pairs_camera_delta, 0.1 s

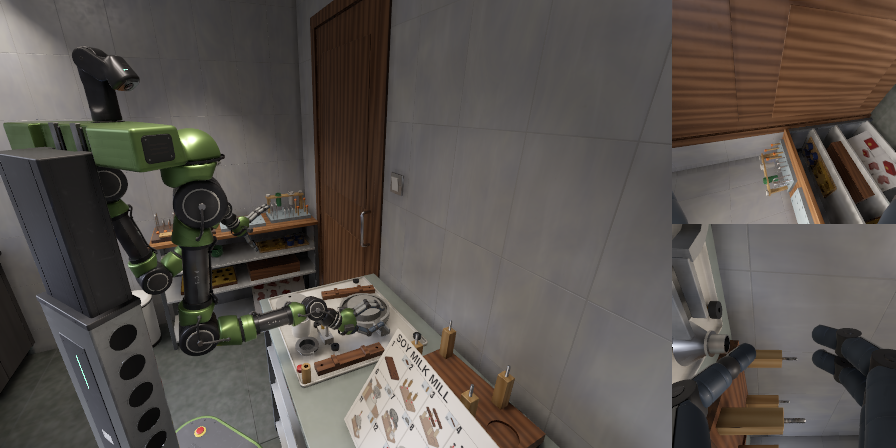R 151 316 1081, 98 -13 17, -8 -97 -23, 47, tips 0 -33 145, 12 32 147, -12 31 146. L -328 19 1425, 68 7 73, -25 95 15, 126, tips 0 103 127, 12 -102 129, -12 -102 129. Base. Camera 805, -1 -93 -36

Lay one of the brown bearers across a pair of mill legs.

R: position x=-7 y=-17 z=+34 rotation rx=+14.6 ry=+2.1 rz=+8.1 grip=+1 thumb thumb_x=+0 thumb_y=+0 thumb_z=+0 index index_x=+0 index_y=+0 index_z=+0 middle middle_x=+0 middle_y=+0 middle_z=+0 | L: position x=+0 y=+0 z=+0 thumb thumb_x=+0 thumb_y=+0 thumb_z=+0 index index_x=+0 index_y=+0 index_z=+0 middle middle_x=+0 middle_y=+0 middle_z=+0 | base forward=+0 left=+0 turn_left=+0.0
